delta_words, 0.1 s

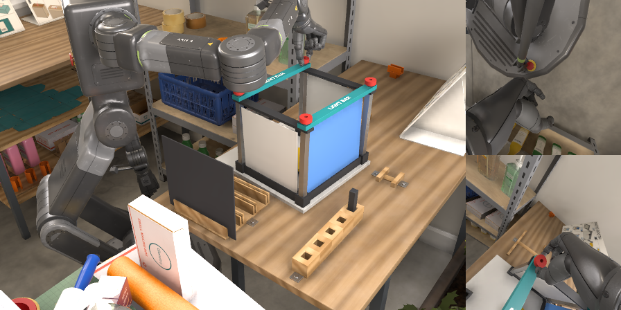R 180 560 1314, 1 100 -1, 62 0 79, 12, tips 14 28 124, 15 66 125, 7 43 66, -10 41 58, -21 40 53. L -419 1240 1624, -10 68 73, -30 -72 63, 27, tips 15 -17 124, 15 -76 126, 7 -44 74, -10 -40 66, -21 -39 59. Base. Camera 1629, -3 56 83, 100 5 0

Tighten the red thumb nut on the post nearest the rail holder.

R left 1 up 1 away 1 cw 27 close 12t502511497i501490498m500500498r500501498l500501499 L right 0 tipaway 0 close 1t500500500i500501500m500500500r500500499l500500500 B500500500
